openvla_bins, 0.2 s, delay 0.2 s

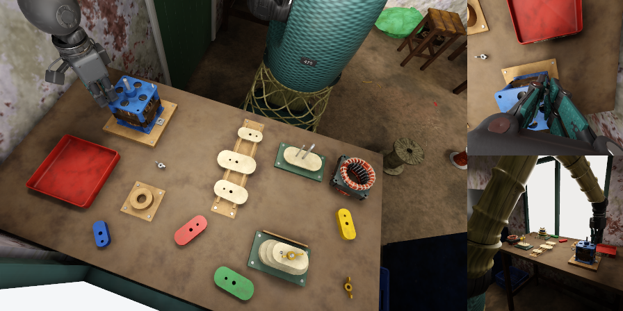R -337 -157 606, -9 44 89, -69 -68 26, 9. Camera 642, 9 -44 -89

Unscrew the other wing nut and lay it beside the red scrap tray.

128 128 128 129 127 128 0
